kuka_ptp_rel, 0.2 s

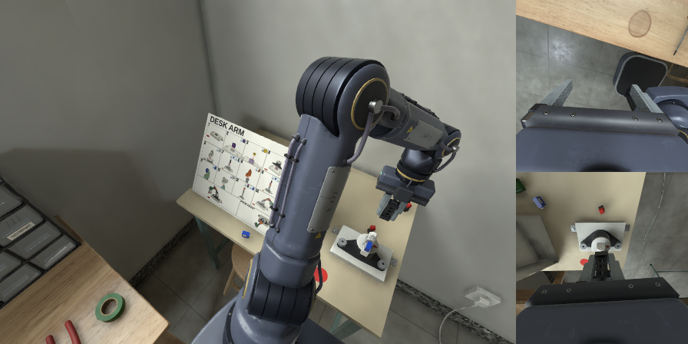R joints 66 8 -54 97 10 70 -36, -79 -538 183, -2 21 -98, -100 -8 0, 23. L joints -28 -34 -51 112 -45 85 -7, 190 470 234, 0 0 -100, 17 -99 0, 110. Torso joints 423. Base. Camera 14 -65 715, 38 -56 -74, -83 -56 0

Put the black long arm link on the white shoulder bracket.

R: PTP_REL {A1 -0.11, A2 -0.89, A3 -0.51, A4 2.38, A5 0.10, A6 -1.45, A7 2.72}
R: GRIP(0.2)
L: PTP_REL {A1 -0.03, A2 0.00, A3 -0.08, A4 -0.02, A5 -0.01, A6 -0.03, A7 -0.04}
